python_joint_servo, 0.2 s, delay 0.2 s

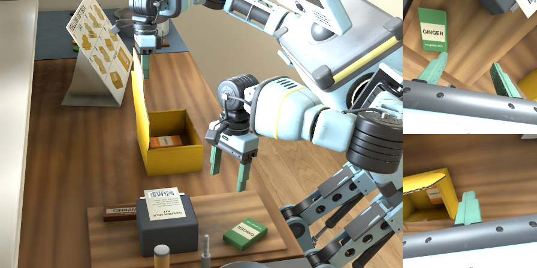R joints 149 38 -106 83 -66 85 -139, 594 -220 158, 4 15 -99, 3 -99 -15, 0. L joints 152 59 -108 118 101 -88 85, 469 291 113, 8 3 -100, 48 -88 1, 76. Torso joints 298. Base. Camera 768 1348 823, -19 -86 -48, -98 20 2
right.servo_j([2.600, 0.669, -1.854, 1.447, -1.156, 1.478, -2.430])
right.gripper.move(0.000)
left.servo_j([2.652, 1.038, -1.880, 2.055, 1.761, -1.543, 1.480])
left.gripper.move(0.076)
torso.move(0.298)
base.move(0.000, 0.000, 0.000)

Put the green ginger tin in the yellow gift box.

right.servo_j([2.598, 0.669, -1.854, 1.447, -1.157, 1.478, -2.431])
left.servo_j([2.573, 1.277, -1.843, 2.088, 1.655, -1.598, 1.409])
